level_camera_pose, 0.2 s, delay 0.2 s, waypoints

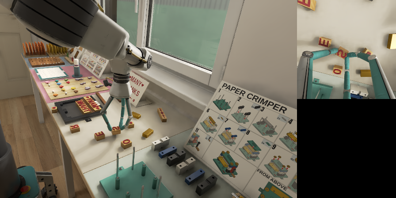R -77 457 649, 0 100 -1, 91 1 41, 22, tips 0 -37 200, 6 5 199, -6 5 199. Base. Camera 495, 4 44 90, 100 -9 0
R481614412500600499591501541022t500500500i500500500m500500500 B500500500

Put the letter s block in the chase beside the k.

R469605425500600499591501541008t500513498i497491497m503492498 B500501500
